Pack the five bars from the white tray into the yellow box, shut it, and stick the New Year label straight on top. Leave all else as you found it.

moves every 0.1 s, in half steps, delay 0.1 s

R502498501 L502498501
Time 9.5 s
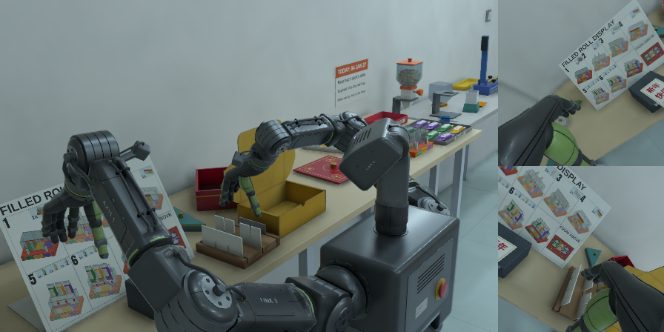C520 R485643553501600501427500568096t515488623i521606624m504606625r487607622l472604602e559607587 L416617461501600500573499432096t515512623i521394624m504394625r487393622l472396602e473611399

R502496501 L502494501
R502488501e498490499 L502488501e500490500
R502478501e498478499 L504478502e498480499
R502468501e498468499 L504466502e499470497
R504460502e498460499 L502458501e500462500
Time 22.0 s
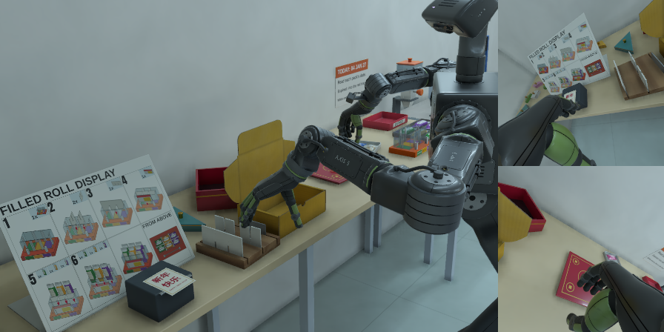C520 R579643688500600500444500583047t515516624i521578625m504578625r488578622l473581609e660593708 L508638523500600500596500473096t515512623i521394624m504394625r487393622l472396602e578597454

B493438537
B493441535
B493444534
B493448532
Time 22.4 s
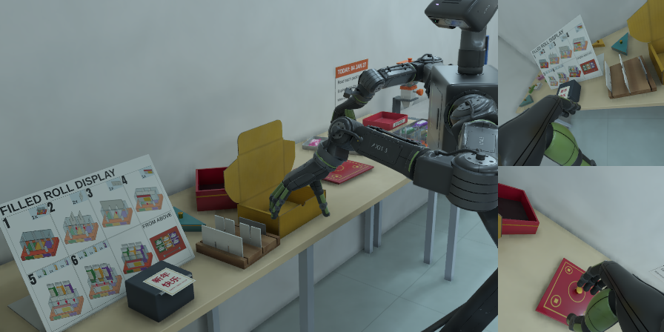C520 R577643704500600500436500577047t515516624i521578625m504578625r488578622l473581609e656593728 L522638533500600500598500482096t515512623i521394624m504394625r487393622l472396602e595597468

B494452529
B494456526
B495461524
B495466521
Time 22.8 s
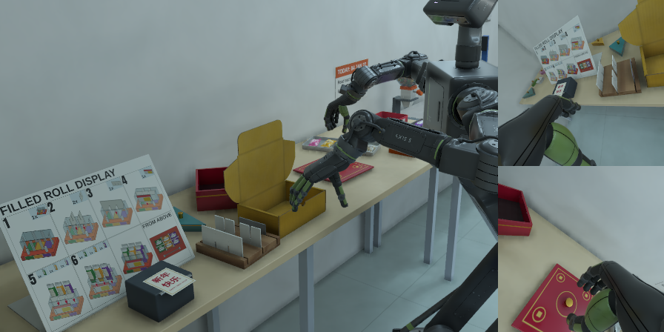C520 R573643718500600500429500571047t515516624i521578625m504578625r488578622l473581609e650593749 L534638543500600500600500491096t515512623i521394624m504394625r487393622l472396602e613597485

B496471518
B496475515
B497481512
B498487508
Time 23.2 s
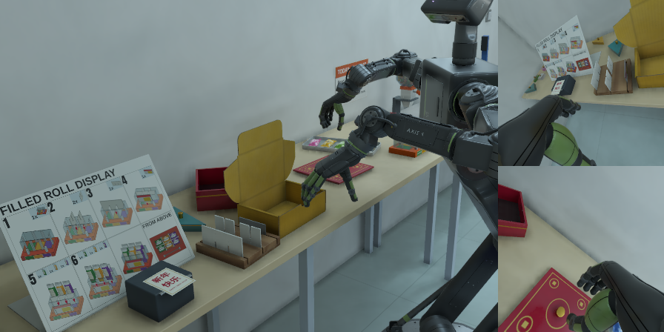C520 R570643727500600500425500566047t515516624i521578625m504578625r488578622l473581609e644593764 L542638550500600500600500497096t515512623i521394624m504394625r487393622l472396602e624597498

B499493504
hold
hold
hold
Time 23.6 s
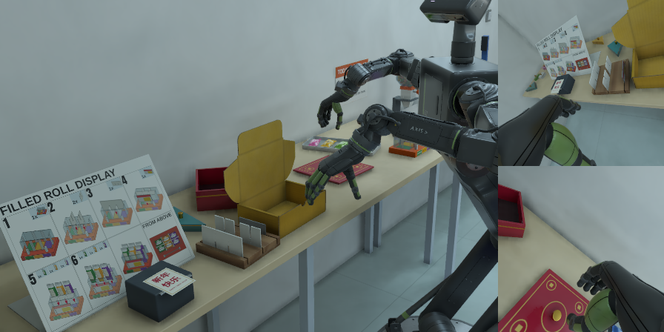C520 R569643729500600500424500566047t515516624i521578625m504578625r488578622l473581609e644593766 L543638551500600500600500498096t515512623i521394624m504394625r487393622l472396602e626597499

hold
hold
hold
R502506501e500508500 L502506501e500508500
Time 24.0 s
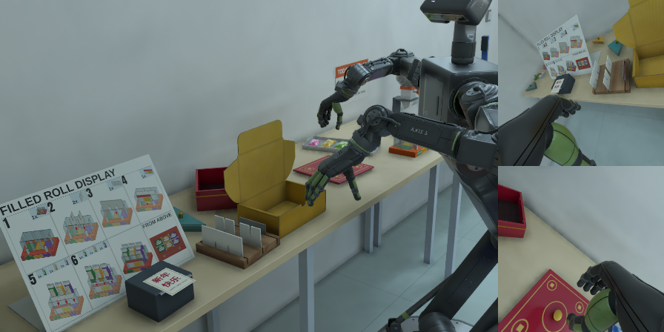C520 R569642728500600500424500565047t515516624i521578625m504578625r488578622l473581609e644593765 L543638551500600500600500498096t515512623i521394624m504394625r487393622l472396602e625597499

R503520499e500522500 L503522499e500522500
R503538499e500536500 L503538499e500536500
R501548498e500542500 L503546499e500544500
R500550500e500544500 L500550500e500546500
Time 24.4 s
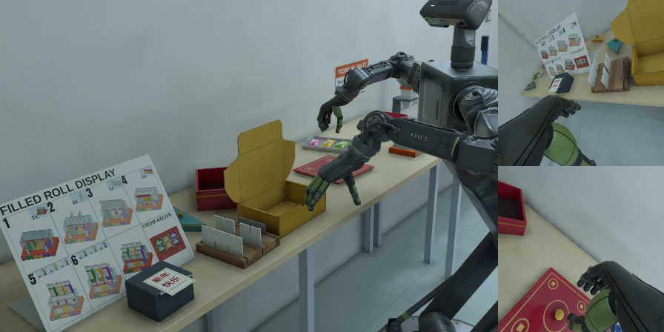C520 R569647728500600500424500566047t515516624i521578625m504578625r488578622l473581609e644597765 L543643551500600500600500498096t515512623i521394624m504394625r487393622l472396602e626602499

R500544500e500544500 L500546500e500544500
R502534501e500544500 L500534500e500542500
R502520501e500536500 L503518499e500534500
Le500516500
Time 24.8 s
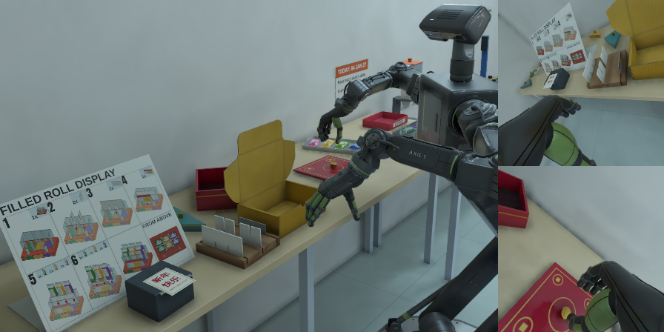C520 R569658728500600500424500566047t515516624i521578625m504578625r488578622l473581609e644609765 L543653551500600500600500498096t515512623i521394624m504394625r487393622l472396602e626613499

hold
hold
L500502500
hold
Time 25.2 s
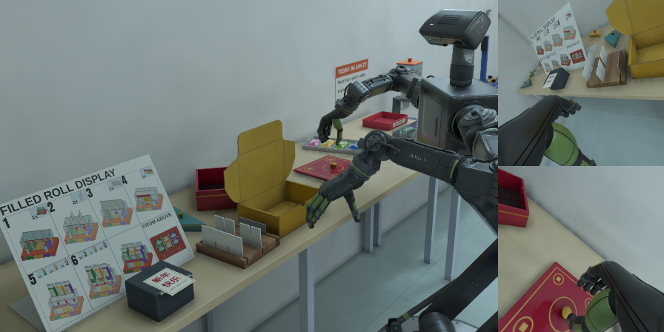C520 R569658728500600500424500565047t515516624i521578625m504578625r488578622l473581609e644609765 L543653551500600500600500498096t515512623i521394624m504394625r487393622l472396602e626613499

R503500508
R509502522500498500500
R516504550
R525508581500496500500
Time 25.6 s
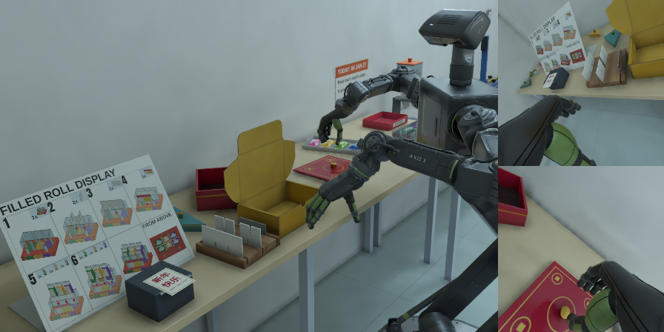C520 R570658731500600500424500565047t515516624i521578625m504578625r488578622l473581609e647610765 L543654551500600500600500498096t515512623i521394624m504394625r487393622l472396602e626613499

R532510604500494500500e610536480
R537510616502494501500e607536472
R537512618502494501500e590526470
R537512618500492500500e572522470
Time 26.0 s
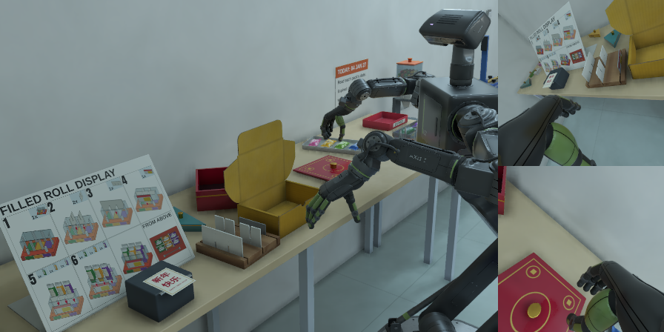C520 R576661751500600500422500562047t515516624i521578625m504578625r488578622l473581609e668617761 L543653551500600500600500498096t515512623i521394624m504394625r487393622l472396602e626613499

R536512619500492500500e554514475
R536512619502494501500e536506482
R536514619503494499500e523502489
R534512618502492501500e510506494
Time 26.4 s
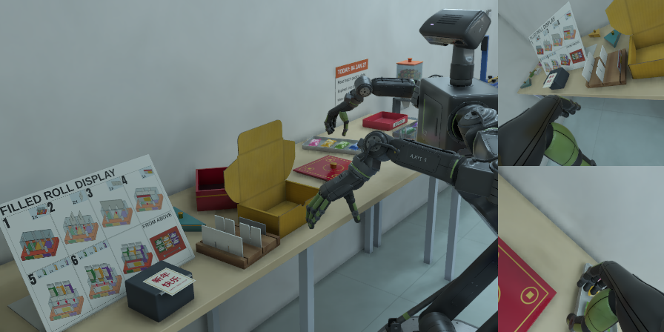C520 R584664777500600499419500558047t515516624i521578625m504578625r488578622l473581609e680620756 L543653551500600500600500498096t515512623i521394624m504394625r487393622l472396602e626613499

R534510614502494501500e501506498
R533510607502494501500e491500505
R525508586e485500508
R516504554501496498500
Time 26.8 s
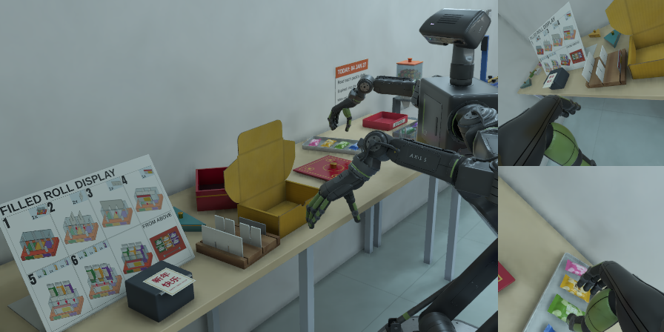C520 R592667804500600499416500554047t515516624i521578625m504578625r488578622l473581609e679620756 L543653551500600500600500498096t515512623i521394624m504394625r487393622l472396602e626613499

R508500526
R503500508
R500498500502500501500
hold
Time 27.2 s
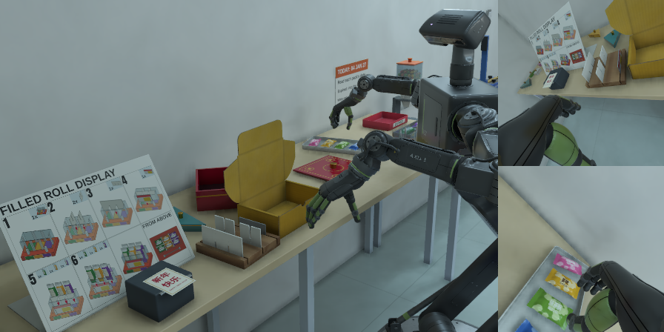C520 R594668809500600499415501553047t515516624i521578625m504578625r488578622l473581609e678620757 L543653551500600500600500498096t515512623i521394624m504394625r487393622l472396602e626613499

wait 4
R499498497
hold
hold
hold
R499512493t500498500i500502500m500502500r500502500l500502500
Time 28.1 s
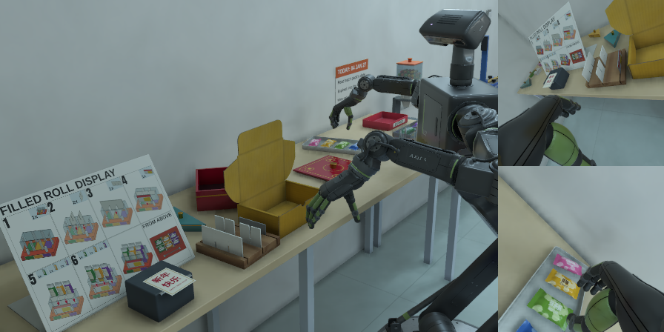C520 R594668809500600500415500553047t515516624i521578625m504578625r488578622l473581609e678620757 L543653551500600500600500498096t515512623i521394624m504394625r487393622l472396602e626613499

R498528486502502501500
R496548480501504503500
R496560476501504503500
R496558480e505516494
